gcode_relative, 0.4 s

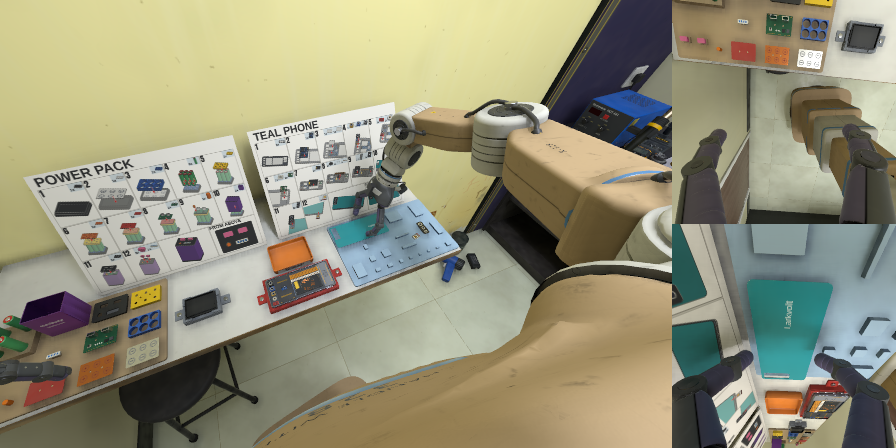R 471 -354 42, 5 37 -93, -99 14 0, 67, tips 0 -42 142, 0 42 143. L 329 307 236, 0 0 -100, 0 -100 0, 126, tips 0 75 146, 0 -74 147. Base. Head -30 50. Camera 85 -40 618, 55 -33 -77, -51 -86 0

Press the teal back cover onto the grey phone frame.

T1 G91 G1 X-0.9 Y0.1 Z-16.7 A0.0 B0.0 C0.0 S66.6
